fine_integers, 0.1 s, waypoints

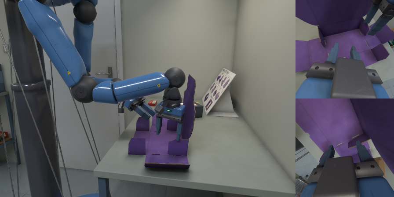R 533 -137 91, -8 12 -99, 95 -29 -11, 72. L 444 13 114, 78 -29 -55, -40 -91 -8, 40. Base. Camera 544 -873 412, -12 96 -24, 99 12 0
53285,-13679,9075,-24109,-17805,-105,7166,44352,1268,11371,25978,-5982,14170,4038,0,0,0

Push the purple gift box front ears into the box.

53254,-13784,8602,-24055,-17702,68,7196,43527,2798,11266,26048,-4558,15160,4038,0,13,2
